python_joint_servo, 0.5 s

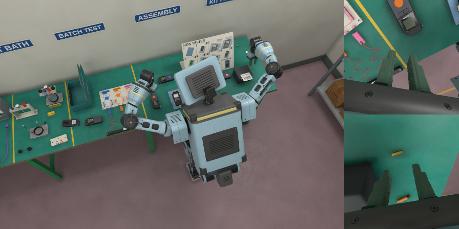R joints 4 128 21 75 123 -94 -8, 501 -538 54, -26 -3 -97, 14 -99 0, 35. L joints 18 116 58 111 -53 110 0, 392 354 202, 0 1 -100, -72 -70 0, 21. Torso joints 202. Base. Camera -574 471 1733, 44 -13 -89, -30 -95 -1
right.servo_j([0.062, 2.232, 0.359, 1.311, 2.149, -1.648, -0.136])
right.gripper.move(0.035)
left.servo_j([0.316, 2.028, 1.014, 1.944, -0.919, 1.918, 0.001])
left.gripper.move(0.021)
torso.move(0.202)
base.move(0.000, 0.000, 0.000)

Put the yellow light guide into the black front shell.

right.servo_j([0.039, 2.223, 0.364, 1.347, 2.122, -1.602, -0.156])
left.servo_j([0.326, 2.031, 1.003, 1.942, -0.921, 1.916, -0.002])
